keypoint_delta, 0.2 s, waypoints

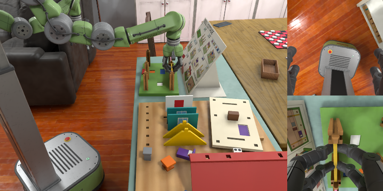R 117 565 1035, 0 99 15, -100 -1 5, 0, tips 18 -7 146, 18 9 146, -18 8 147, -18 -8 146. L -405 552 1365, 0 100 0, 82 0 -57, 126, tips 18 74 147, 18 -74 147, -18 -74 147, -18 74 147. Base. Camera 679, -2 57 82, 100 4 0

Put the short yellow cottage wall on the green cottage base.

R499505499500499501500500501t500516491i500476486m500476487r500522488 L501500500497501499498500501 B500500500
